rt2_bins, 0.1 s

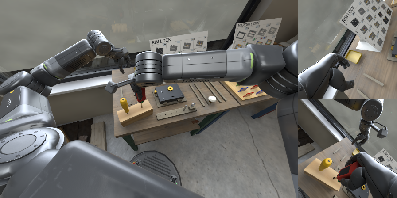R 345 191 202, 1 -1 -100, 67 74 0, 36, tips 15 19 125, 21 69 125, 4 70 125, -13 70 121, -27 67 109. L 516 355 172, 0 0 -100, -100 -1 0, 46, tips 15 -17 124, 23 -77 125, 6 -77 126, -10 -40 66, -22 -39 59. Base. Head 21 51. Camera 97 31 559, 54 22 -81, 36 -93 -2

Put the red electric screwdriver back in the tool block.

0 128 128 121 128 128 128 200 128 128 128 128 128 128 128 128 128 128 128 128 128 128 128 128 128 128 128 128 128 134 128 128 128 128 128 128 128 128 128 128 128 128 128 128 128 128 128 128 128 128
